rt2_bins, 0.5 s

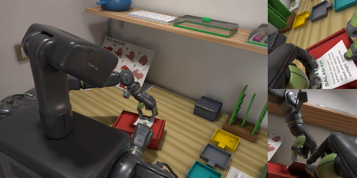R 446 -10 108, 89 31 -34, 39 -13 91, 0, tips 14 36 124, 17 49 125, 7 45 63, -10 43 56, -22 41 52. L 537 6 87, 1 -1 -100, -35 94 -1, 19, tips 16 -31 123, 23 -65 125, 6 -65 124, -10 -41 65, -21 -39 58. Base. Camera -228 -303 715, 77 39 -50, 48 -88 6

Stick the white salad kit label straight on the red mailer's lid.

0 129 128 128 128 128 128 210 129 118 128 127 135 128 128 127 136 128 126 133 129 126 133 130 126 137 124 126 128 144 128 130 128 128 125 128 128 126 128 128 128 128 128 128 129 128 128 128
